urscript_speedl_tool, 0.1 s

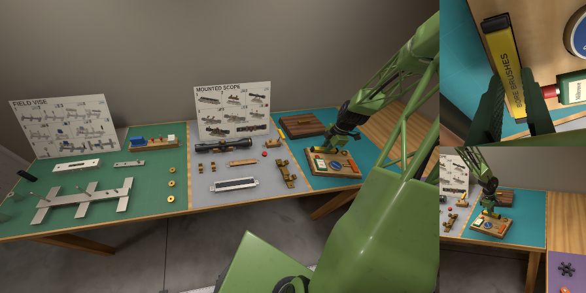R 553 639 524, 0 100 0, -9 0 -100, 22. Base. Camera 680, 0 76 65, 100 0 0

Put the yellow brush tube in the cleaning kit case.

speedl(in_tool([0.001, 0.005, 0.018, 0.00, 0.00, 0.00]), a=5)
rq_move(225)
set_base([0.000, 0.000, 0.00])
